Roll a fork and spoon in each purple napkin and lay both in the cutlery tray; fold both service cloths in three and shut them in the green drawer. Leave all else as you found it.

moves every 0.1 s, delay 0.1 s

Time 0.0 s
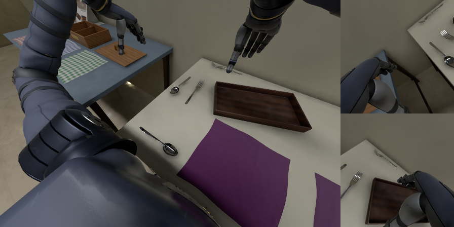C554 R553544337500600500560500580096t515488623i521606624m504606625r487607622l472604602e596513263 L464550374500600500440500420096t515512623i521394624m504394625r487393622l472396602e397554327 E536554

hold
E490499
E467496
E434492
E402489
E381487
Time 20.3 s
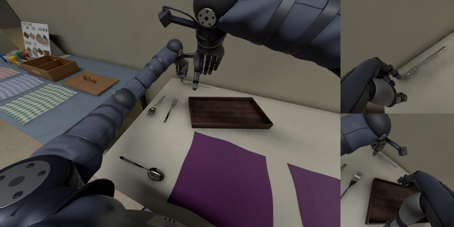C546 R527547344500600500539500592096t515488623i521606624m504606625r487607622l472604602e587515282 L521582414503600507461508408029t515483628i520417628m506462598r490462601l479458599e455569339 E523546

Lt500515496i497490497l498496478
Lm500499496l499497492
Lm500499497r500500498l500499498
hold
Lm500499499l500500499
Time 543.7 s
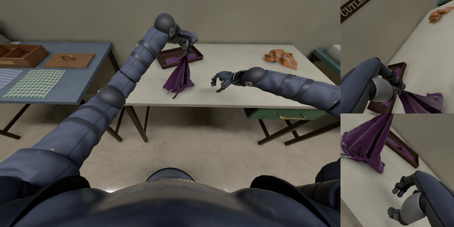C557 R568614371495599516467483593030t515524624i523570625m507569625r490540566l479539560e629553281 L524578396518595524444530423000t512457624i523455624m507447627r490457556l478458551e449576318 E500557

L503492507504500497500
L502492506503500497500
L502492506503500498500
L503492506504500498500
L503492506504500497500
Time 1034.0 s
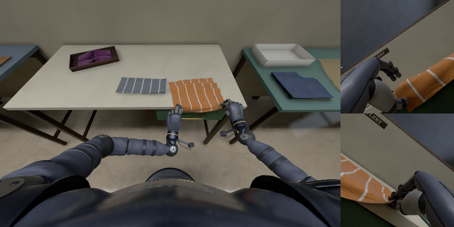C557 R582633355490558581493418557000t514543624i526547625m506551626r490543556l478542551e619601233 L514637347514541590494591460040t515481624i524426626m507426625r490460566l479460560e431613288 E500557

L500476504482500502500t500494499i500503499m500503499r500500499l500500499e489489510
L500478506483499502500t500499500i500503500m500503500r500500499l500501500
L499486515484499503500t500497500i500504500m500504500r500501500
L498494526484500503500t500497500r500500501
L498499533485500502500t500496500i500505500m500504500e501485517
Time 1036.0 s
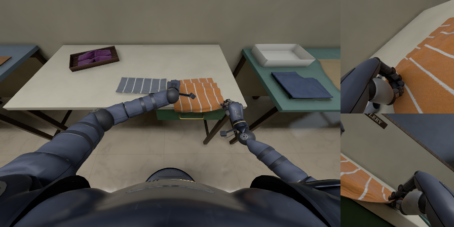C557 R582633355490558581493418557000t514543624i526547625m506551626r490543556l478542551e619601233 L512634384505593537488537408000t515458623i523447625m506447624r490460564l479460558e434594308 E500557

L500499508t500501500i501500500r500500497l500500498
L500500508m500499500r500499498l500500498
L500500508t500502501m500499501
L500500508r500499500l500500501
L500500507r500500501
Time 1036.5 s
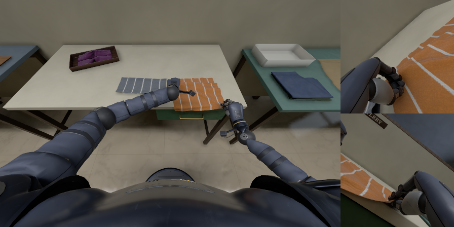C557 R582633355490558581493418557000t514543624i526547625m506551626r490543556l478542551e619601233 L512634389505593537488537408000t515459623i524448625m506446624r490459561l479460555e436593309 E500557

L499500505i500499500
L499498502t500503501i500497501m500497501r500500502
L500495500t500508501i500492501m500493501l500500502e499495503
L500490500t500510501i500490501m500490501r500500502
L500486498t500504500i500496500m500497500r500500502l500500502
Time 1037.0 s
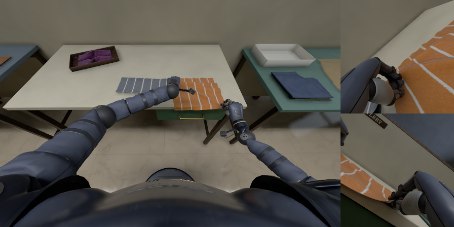C557 R582633355490558581493418557000t514543624i526547625m506551626r490543556l478542551e619601233 L512633390505593537488537408008t515464624i524442625m506441626r490459563l478460557e436592310 E500557

L500487492502500500500t500509500i500491500m500492500r500500502
L500489484505500499500t500515500i500485500m500485500
L501494470509500499500t500520500i500480500m500480500r500501501l501500501
L502497458513500498500e484518484
L501499452515500498500e485520481
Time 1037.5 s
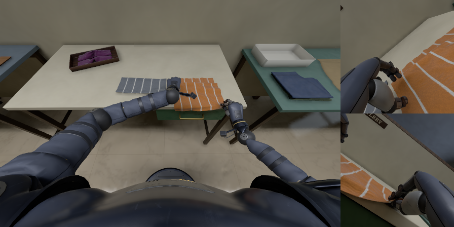C557 R582634355490558581493418557000t514543624i526547625m506551626r490543556l478542551e619601233 L513627380506588546489547412048t515484625i524421626m506421626r490460566l479460559e432594308 E500557

L501500451515501498500e488521479
L503500452515501498500e492520479
L502500453515500498500e495519480
L502501455515500499500e497518481
L502504461515500499500e499516482
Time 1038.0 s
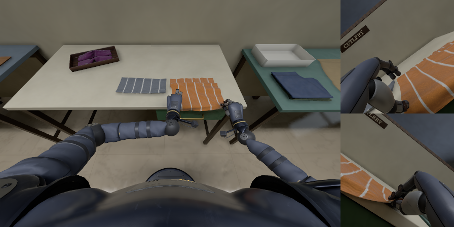C557 R582633355490558581493418557000t514543624i526547625m506551626r490543556l478542551e619601233 L513626355510571570491570430056t515489624i524418625m506417626r490460566l479460559e426605297 E500557

L501510476514500498500e502512486
L501516491514501498500
L500519498514501498500
L500520499513500498500
L501519499513500498500
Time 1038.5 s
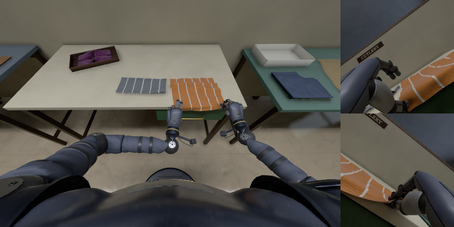C557 R582633355490558581493418557000t514543624i526547625m506551626r490543556l478542551e619601233 L514632346513549586493587451056t515489624i524418625m506417626r490460566l479460559e427611289 E500557

L500519498513501498500
L500519499513501498500
L500517499512500498500
L500511499507500499500
hold
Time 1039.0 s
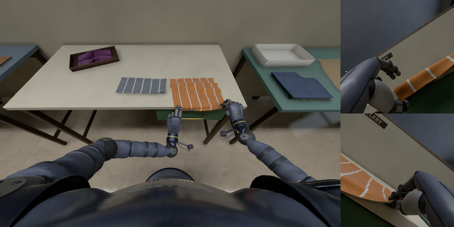C557 R582633355490558581493418557000t514543624i526547625m506551626r490543556l478542551e619601233 L514641346515527595496596473056t515489624i524418625m506417626r490460566l479460559e434616285 E500557

hold
L500500500500500500500
hold
hold
L500499506
L500499512
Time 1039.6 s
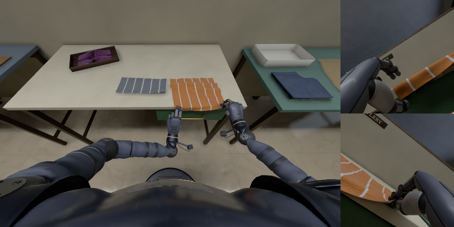C557 R582633355490558581493418557000t514543624i526547625m506551626r490543556l478542551e619601233 L514641346515526595496597474056t515489624i524418625m506417626r490460566l479460559e435616285 E500557

L501499514e504495508
L501499513
L501499513
L501498512t500497500i500503500m500503500
L501496507t500492499m500504499
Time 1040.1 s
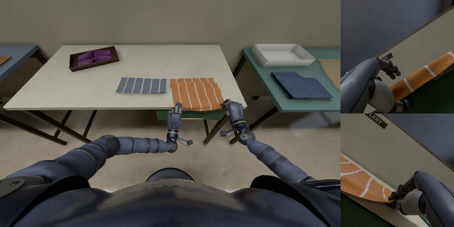C557 R582633355490558581493418557000t514543624i526547625m506551626r490543556l478542551e619601233 L515641353515526595496597474056t515489624i524418625m506417626r490460566l479460559e437614288 E500557

L500494502t500497500m500503500
L499493500t500492499i499504499m500504499l500500499
L500493499t500501500i500501500m501500500l500501500
L500494498t500494500i500502500m500502500
L500495496t500491499i500502500m500502500r500499498l500500498
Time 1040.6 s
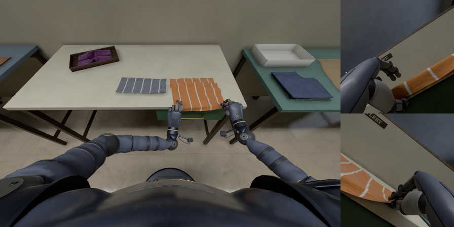C557 R582633355490558581493418557000t514543624i526547625m506551626r490543556l478542551e619601233 L515638355515526595496596474049t515486624i523422625m506422625r491460566l479461559e436613289 E500557

L500497496
L500498496t500491499i500504500m500503499r500500497l500500498
L499497496t501492499i500504500m500504499r499500497l500499498
L499496497t501493500i500505500m500505500
L500496498t500505501i500499500m500500501r500500502l500500502
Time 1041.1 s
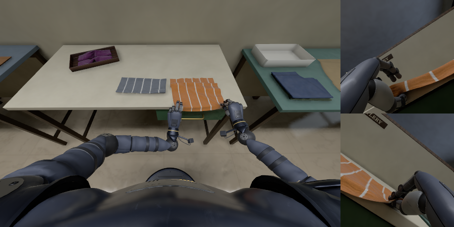C557 R582633355490558581493418557000t514543624i526547625m506551626r490543556l478542551e619601233 L515636353515526595496597474034t515475623i523427625m506426624r490460562l479461557e435613289 E500557

L501496499m500498501r500500505l501501503
Lt499507501r500500504
Ll500500502
Ll500500501
hold
L500500499
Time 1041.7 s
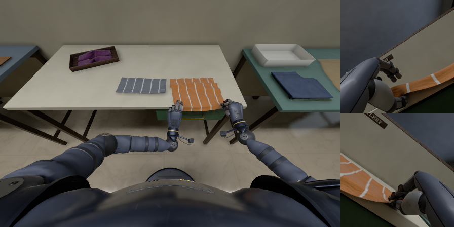C557 R582633355490558581493418557000t514543624i526547625m506551626r490543556l478542551e619601233 L515635352515526595496597474040t515481625i524426625m506426625r490460566l479461560e434613289 E500557

L500500497
L500501494
L500501493
L500501493
L500502494
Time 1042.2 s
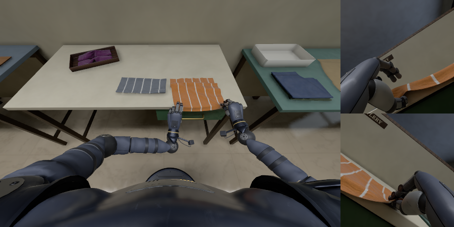C557 R582633355490558581493418557000t514543624i526547625m506551626r490543556l478542551e619601233 L515635350515526595496597474040t515481625i524426625m506426625r490460566l479461560e434614288 E500557

L500503494
L500503494
L500502495
L500501497
hold
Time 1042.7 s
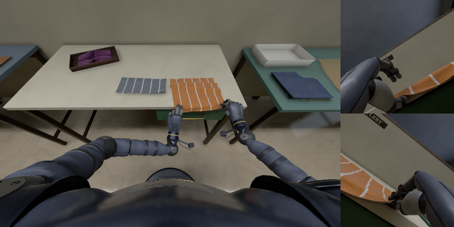C557 R582633355490558581493418557000t514543624i526547625m506551626r490543556l478542551e619601233 L515636347515526595496597474040t515481625i524426625m506426625r490460566l479461560e434615287 E500557

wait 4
L500500503
L500500506
L500500507
L500501506e501497505
L499500506
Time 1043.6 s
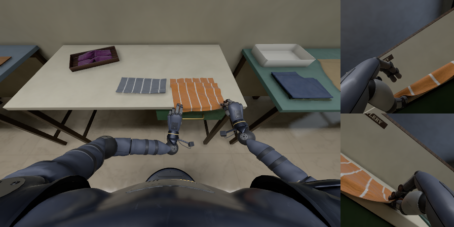C557 R582633355490558581493418557000t514543624i526547625m506551626r490543556l478542551e619601233 L515636349515526595496597474040t515481625i524426625m506426625r490460566l479461560e434614287 E500557

L499498506
L499497506
L500497506t500498500i500502500m500502500
L500497503t500494499
L500497500t500498500
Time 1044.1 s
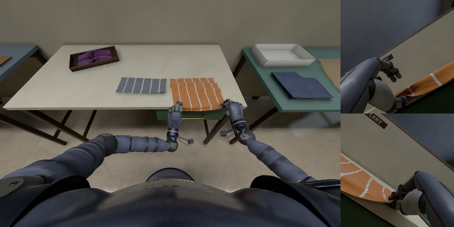C557 R582633355490558581493418557000t514543624i526547625m506551626r490543556l478542551e619601233 L515635352515526595496597474039t515480625i524426625m506426625r490460566l479461560e434613289 E500557

L500496499
L500496500
hold
L500499500
hold
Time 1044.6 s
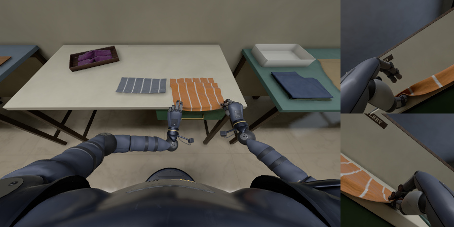C557 R582633355490558581493418557000t514543624i526547625m506551626r490543556l478542551e619601233 L515634352515526595496597474036t515478625i523428625m506428625r490460566l479461560e434613290 E500557

hold
L499500498t500498500i500502500m500502500
L500500496t501494499r500500499l500500499
L500500495t500499500r500501500l501500500
L500500495t500494499i500502500m500503499r500500499
L500501497t500499500m500503500r500500501
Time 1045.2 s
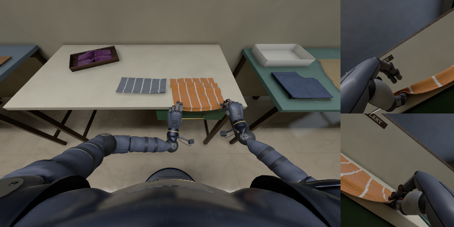C557 R582633355490558581493418557000t514543624i526547625m506551626r490543556l478542551e619601233 L515634351515526595496597474030t515475624i523430625m506430625r490460566l479461559e433613289 E500557

L500502498t500495499i500502500m500502500r500500499
L500502499t501487497i499506499m500506499r500500497l500500498
L500502499t500498500i500504500m500504500r500499500l499500500
L500503499t500500502m500504501r500500501l500500501
L500503499t499502502i501502501m500503501
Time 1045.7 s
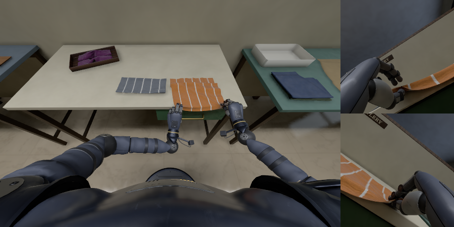C557 R582633355490558581493418557000t514543624i526547625m506551626r490543556l478542551e619601233 L515635350515526595496597474016t516467623i523435625m506436625r490460565l478461559e434613289 E500557

L500502500t500498500i500503500m500503500
L499502500t500496500i500504500m500505500
L499503499i500505500
L500503499t500496500m500505500
L500503499t500495500i500505500m500505500
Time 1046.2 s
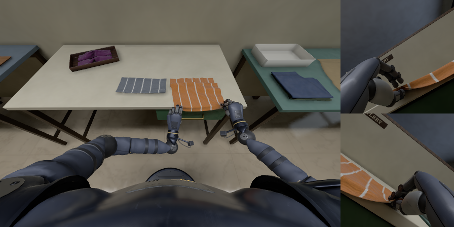C557 R582633355490558581493418557000t514543624i526547625m506551626r490543556l478542551e619601233 L515636349515526595496597474009t515465625i524440625m506442625r490460566l479461560e434614288 E500557

L500503499i500505500m500505500
Lt500496500i500505500m500505500
Lt500495500i500505500m500506500
Li500505500m500506500
Lt499494499i500506499
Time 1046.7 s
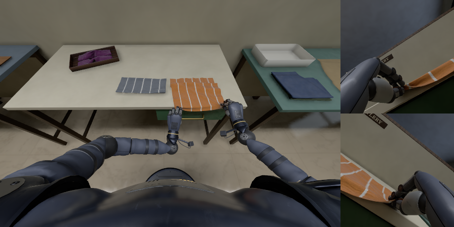C557 R582633355490558581493418557000t514543624i526547625m506551626r490543556l478542551e619601233 L515637349515526595496597474000t516460625i524447626m506448627r490460566l479461560e434614288 E500557

Lt499493499
Lt500491498i499503499m499506497
Lt501482493i497507497m499511494r500499498l500500498
Lt503472487i496512495m498516491r500500497
Lt503469485i496514494m497518490r500500497l501500497
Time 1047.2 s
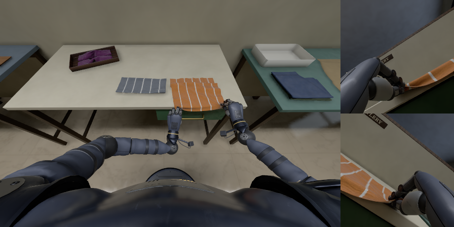C557 R582633355490558581493418557000t514543624i526547625m506551626r490543556l478542551e619601233 L515637349515526595496597474000t516459625i523451625m508450627r490459565l479461559e434614288 E500557

Lm496517490r500500497
Lr500500497l501499497
Li500515493r500500497
Lr500500497l500500498
Lr500499497l500500498
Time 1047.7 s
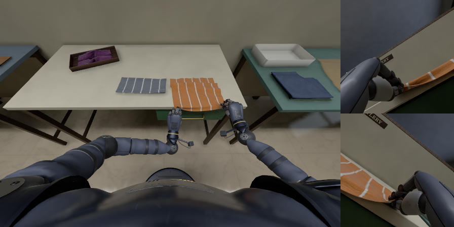C557 R582633355490558581493418557000t514543624i526547625m506551626r490543556l478542551e619601233 L515637349515526595496597474000t515458625i522452625m507451627r490460560l479460555e434614288 E500557

Li496512494l500500498
R500499500 L500499500499500500500i495511495r500499498l500499498
R500496500499500501500 L499493503493500500500
R500492501498500502500 L498487506488500500500t503470486r499499499l500499499
R500491501498500502500 L498484507486500500500r499499499l500499499e486491508
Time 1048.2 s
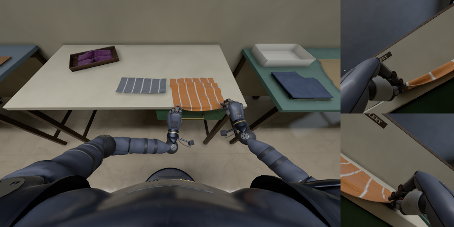C557 R582632355490559580494419558000t514543624i526547625m506551626r490543556l478542551e619601233 L515635350515533593496594467000t515457625i525455624m507451627r490459557l479459552e433614288 E500557

R500491501498500502500 L499483507485500500500e488490508
R500491501497500502500 L499484507484500500500r500499499e489492507
R500491501497500502500 L499485506486500500500e492493506
R500494500 L499491503492500501500
L500496501
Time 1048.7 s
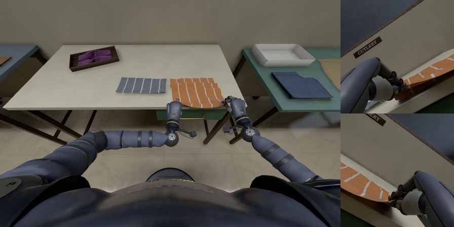C557 R581628356487562578497422562000t514543624i526547625m506551626r490543556l478542551e621599233 L514628353515557581496582443000t515456625i526454624m507450627r490457556l478458551e426609292 E500557

hold
hold
hold
R500487506496499501500e514483513 L499488507495500499500
R500475512491498501500e527462527 L498476513490501498500
R500470514489497501500e530450532 L498470515488501498500
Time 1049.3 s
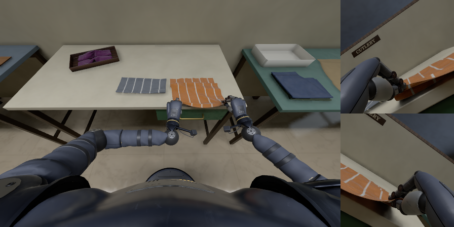C557 R582625357486563576497423564000t514543624i526547625m506551626r490543556l478542551e624595235 L514626355515560579496580440000t515456625i526454624m507450627r490457556l478458551e426608293 E500557

R500469512488498501500 L498468515487501499500
R500467510487498501500 L499466513486502499500
R500466509487498502500 L499465511486502498500e499479518
R501467508487498502500 L499466509487501498500e500478518
R501467507488498502500 L499467508488501499500e502480517
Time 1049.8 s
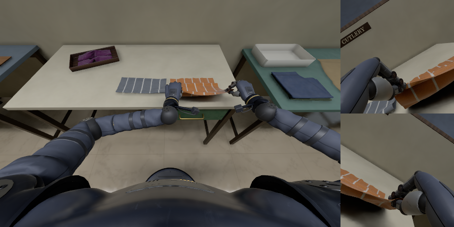C557 R581608362482579559496439579000t514543624i526547625m506551626r490543556l478542551e636569250 L513609361519577561497563422000t515456624i526454624m507450627r490457556l478458551e424599302 E500557

R501467506489498502500 L499467507488502499500e504480516
R501466505488498502500 L499466506487501498500e505479516
R500464504488498502500 L499466504487501498500e507479515
R499464503488497502500 L499465504487501499500e508477515
R499463501489497502500 L499463502488502499500e509475515
